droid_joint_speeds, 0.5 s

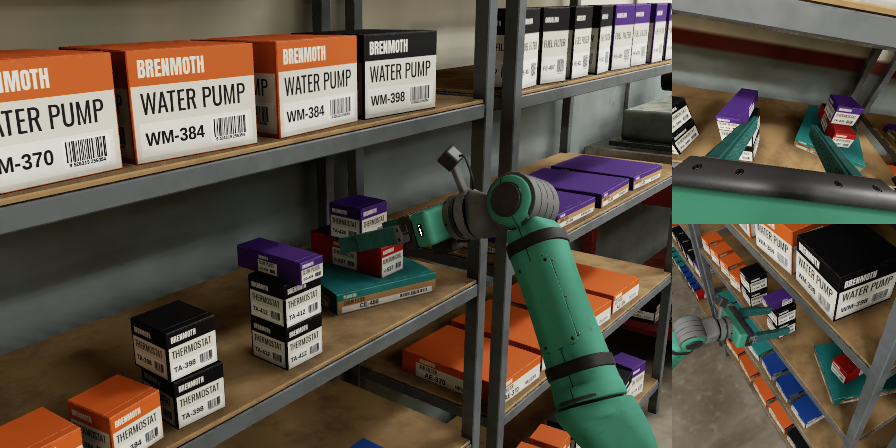R joints 15 41 60 133 -31 -75 -21, 231 -618 187, 0 -94 -35, -100 0 0, 96. Camera 1070 62 534, -71 -64 -29, -66 75 -2

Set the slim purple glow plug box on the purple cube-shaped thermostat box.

[-0.33, -0.08, -0.06, -0.22, -0.35, 0.39, 0.46, 0.25]
